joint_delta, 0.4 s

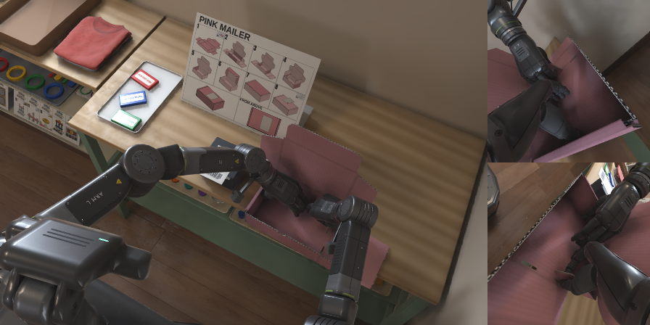R joints 43 20 -24 64 52 -77 -78, 583 -220 766, 24 -22 -95, 14 97 -19, 26, tips 13 26 125, 20 39 114, 8 96 127, -9 34 99, -27 73 109. L joints 78 -3 -117 36 -38 38 100, 576 -82 764, 17 -2 -99, 1 100 -2, 82, tips 15 2 125, 21 -96 125, 5 -94 125, -12 -97 121, -27 -95 107. Torso joints 296. Base. Camera -8 -250 1924, 48 24 -84, 47 -88 1

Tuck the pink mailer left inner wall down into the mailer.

R505497493486493499497484t498518495i501494496m502496501r501496497l500500500 L449463558395462539457501t500500500i500500500m499497500l500498500 T499 B500500500
